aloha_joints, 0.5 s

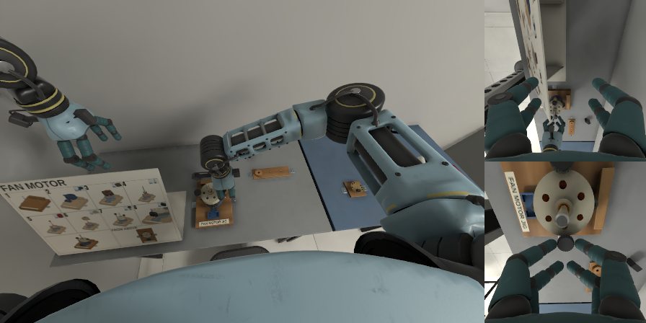R joints 87 11 -109 102 -97 77 -84, 360 10 910, 0 -8 -100, 100 -5 0, 25, tips 18 -19 131, 19 22 131, -19 10 128, -19 -10 127. L joints 119 72 -108 114 -78 96 39, 420 312 1115, 0 0 -100, 100 -3 0, 77, tips 18 47 131, 19 -47 131, -19 -47 131, -19 46 131. Torso joints 765. Base. Head -8 57. Camera 123 -8 1451, 53 -8 -84, -14 -99 0
[2.083, 1.256, -1.881, 1.986, -1.359, 1.670, 0.687, 0.69, 0.018, 0.047, 0.131, 0.019, -0.047, 0.131, -0.019, -0.047, 0.131, -0.019, 0.046, 0.131, 1.515, 0.189, -1.898, 1.776, -1.693, 1.336, -1.472, 0.22, 0.018, -0.019, 0.131, 0.019, 0.022, 0.131, -0.019, 0.010, 0.128, -0.019, -0.010, 0.127, 0.765, 0.000, 0.000, 0.000, -0.139, 0.998]

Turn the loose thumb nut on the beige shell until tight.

[2.083, 1.255, -1.881, 1.986, -1.359, 1.670, 0.688, 0.69, 0.018, 0.047, 0.131, 0.019, -0.046, 0.131, -0.019, -0.046, 0.131, -0.019, 0.046, 0.131, 1.554, 0.177, -1.934, 1.779, -1.732, 1.277, -2.325, 0.06, 0.018, -0.015, 0.130, 0.019, 0.013, 0.129, -0.019, 0.011, 0.129, -0.019, -0.011, 0.129, 0.765, 0.000, 0.000, 0.000, -0.138, 0.998]
